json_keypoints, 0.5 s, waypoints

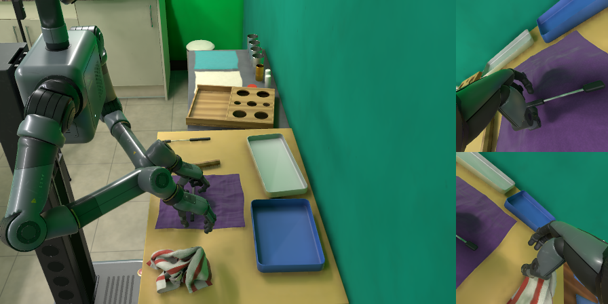R 411 -238 108, 1 -1 -100, 100 -1 1, 44, tips 17 16 123, 26 77 125, 6 77 125, -15 77 121. L 401 3 17, -1 0 -100, -97 -26 1, 17, tips 17 -23 108, 26 -69 109, 6 -44 73, -13 -40 66. Base. Camera 425 -1170 1077, 7 80 -60, 100 -8 1
{"right": {"points": [410.1, -237.9, 228.1, 378.8, -238.0, 107.9, 442.9, -238.9, 108.3], "thumb": [16.7, 16.3, 123.2], "index": [26.3, 77.1, 124.6], "middle": [5.6, 76.7, 124.6], "ring": [-15.3, 77.2, 121.2]}, "left": {"points": [402.7, 3.0, 137.0, 383.5, -2.1, 17.2, 419.2, 7.5, 16.8], "thumb": [17.1, -23.3, 108.5], "index": [26.0, -69.5, 109.1], "middle": [5.6, -44.1, 72.6], "ring": [-13.1, -40.3, 65.9]}, "base": [0.0, 0.0, 0.000]}

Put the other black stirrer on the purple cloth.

{"right": {"points": [410.0, -237.5, 228.2, 378.7, -237.8, 108.0, 442.9, -238.7, 108.4], "thumb": [17.0, 15.8, 123.6], "index": [26.3, 76.4, 124.8], "middle": [5.6, 76.6, 124.7], "ring": [-15.6, 77.0, 121.2]}, "left": {"points": [406.1, 101.1, 163.2, 386.6, 104.7, 43.4, 424.1, 98.7, 43.1], "thumb": [17.3, -22.6, 107.7], "index": [25.9, -70.3, 109.1], "middle": [5.6, -43.7, 74.4], "ring": [-13.5, -40.2, 66.5]}}
